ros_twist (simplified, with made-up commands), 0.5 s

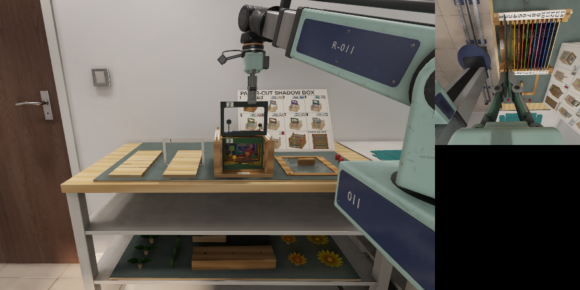R 254 -478 1058, 0 0 -100, -3 -100 0, 1. Base. Camera 371 268 1108, -1 -97 -25, -100 1 -1

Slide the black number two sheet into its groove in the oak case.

twist: {linear: {x: 0.001, y: -0.001, z: -0.096}, angular: {x: 0.00, y: 0.00, z: 0.00}}
gripper: {position: 0.000}
cmd_vel: {linear: {x: 0.000, y: 0.000}, angular: {z: 0.000}}
